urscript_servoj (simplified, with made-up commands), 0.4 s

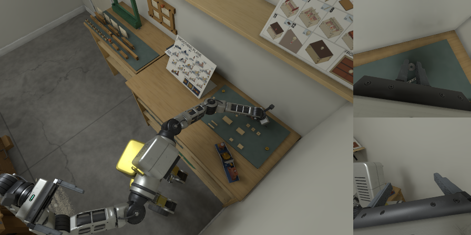R joints 59 146 46 71 -37 115 -159, -39 -273 683, 97 6 -24, 8 -99 7, 110. L joints 57 59 -57 52 -124 48 30, 576 621 45, 51 36 -78, 56 -83 -2, 19. Torso joints 437. Base. Camera 314 -164 1321, -23 41 -88, 93 37 -7
right: servoj([1.0321, 2.5403, 0.8085, 1.2361, -0.6500, 2.0037, -2.7698])
right: rq_move(0)
left: servoj([0.9947, 1.0384, -0.9995, 0.8994, -2.1622, 0.8431, 0.5245])
left: rq_move(211)
set_torso([0.437])
set_base([0.000, 0.000, 0.0000])

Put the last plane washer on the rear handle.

left: servoj([0.9283, 1.2371, -0.9873, 1.3991, -1.9913, 0.9857, 0.3884])
left: rq_move(219)
set_base([0.000, 0.000, -0.0005])
